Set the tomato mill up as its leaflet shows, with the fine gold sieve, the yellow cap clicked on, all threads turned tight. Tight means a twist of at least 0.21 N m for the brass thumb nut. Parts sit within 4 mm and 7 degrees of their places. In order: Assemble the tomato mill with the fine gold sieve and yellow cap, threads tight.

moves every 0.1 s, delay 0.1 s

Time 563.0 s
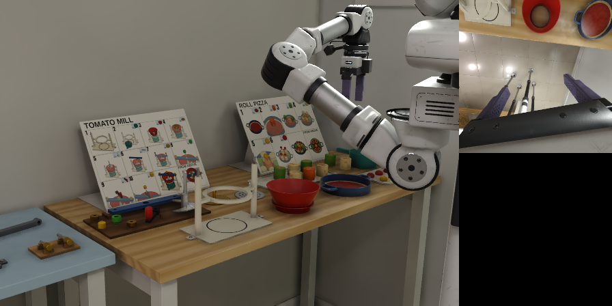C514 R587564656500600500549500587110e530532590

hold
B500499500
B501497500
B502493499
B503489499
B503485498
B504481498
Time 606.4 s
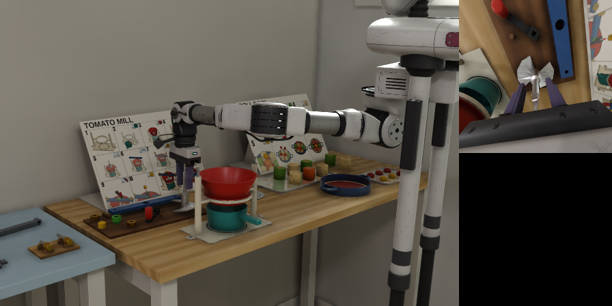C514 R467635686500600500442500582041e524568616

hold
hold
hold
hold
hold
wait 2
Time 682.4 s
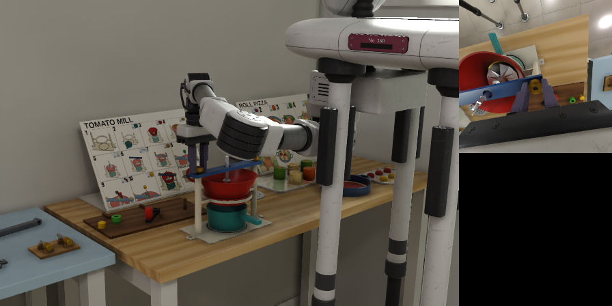C514 R479609636501600500412501453025e504564549

R500500500500564500500e502493500
R500500500500564500500e500499501
R500500500500564500500e501497500
R500500500500565500500e500499500
R500500500500564500500e499501501
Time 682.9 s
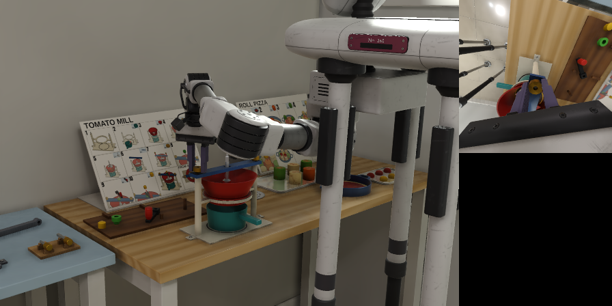C514 R479609636501600500419501558025e505563549

R501500500500564500500e501497500
R501500500500564500500
R501500500500565500500e500500500
R501500500500565500500e500501500
R501500500500564500500e500500500
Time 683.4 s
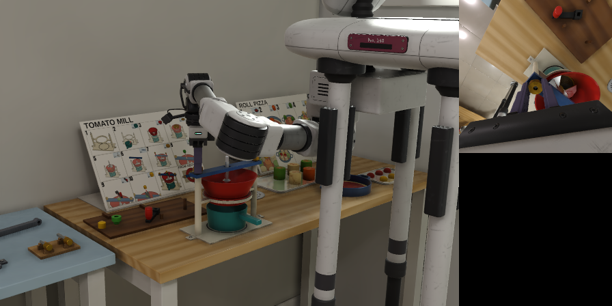C514 R479609636501600500516500599025e504563549

R501500500500564500500e501499499
R501500500500561500511
R501500500500540500500
R501500500500517500500
hold
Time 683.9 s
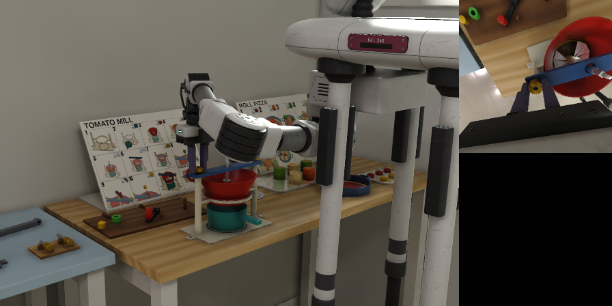C514 R479609636501600500582499558025e504565549

hold
hold
hold
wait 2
R499500500500477500500e503489500
R499500500500454500500
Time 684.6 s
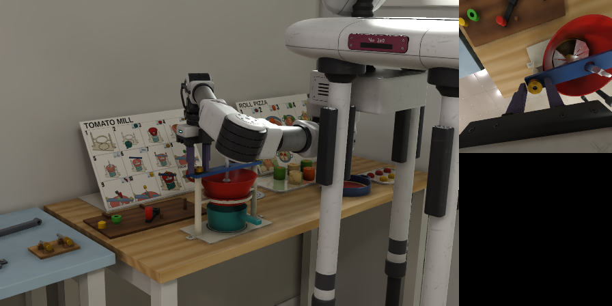C514 R479609636501600500581499558036e504566549

R500500500500441500500
R501500500500441500500
R500500500500441500500e509475500
R500500500500441500500
R500500500501440500500
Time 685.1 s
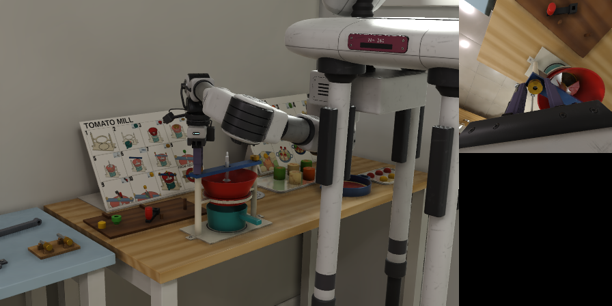C514 R479609636501600500485500599036e508553550

R500500500501440500500e505488502
R500499500500441500500e503494500
R500500500500441500500e499501501
R500500500500441500500e500500500
R500500500500440500500e501497500
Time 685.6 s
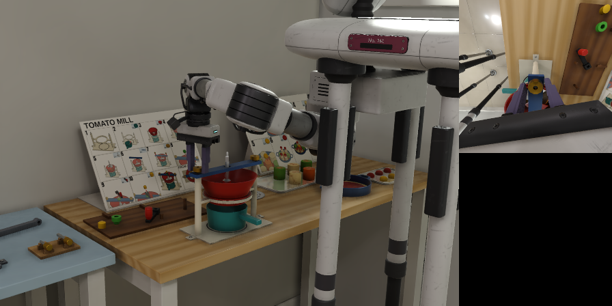C514 R479609636501600500412501547036e509549550

R500500500500440500500e501499499
R500500500500440500500e501499500
R500500500500441500500e500503498
R500500500500441500500e501499499
R500500500500441500500e499503499
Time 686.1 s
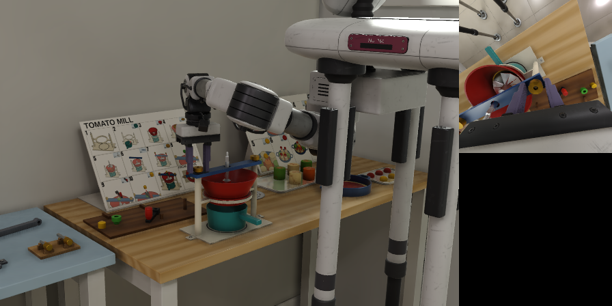C514 R479609636501600500414501449036e510549550

R500500500500440500500e501499499
R500500500500440500500e499503499
R500500500500440500500
R500500500500441500500e500500500
R500500500500441500500e501497501
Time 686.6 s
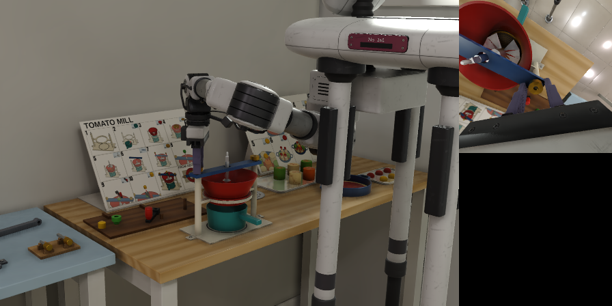C514 R479609636501600501500501400036e510548550

R500500500500441500500e498506499
R500500500500440500500e501498501
R500500500500440500500e499504500
R500500500500444500464e500498502
R500500500500464500500
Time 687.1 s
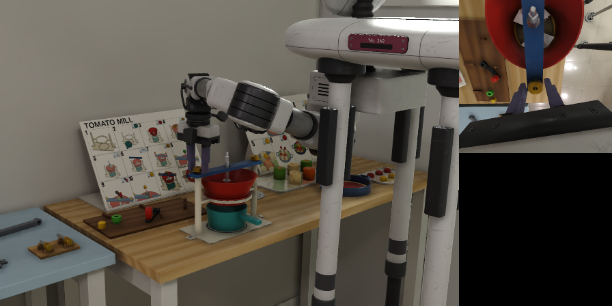C514 R479609636501600501586500448036e510548550

R500500500500485500500
hold
hold
hold
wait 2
R500500500500523500500
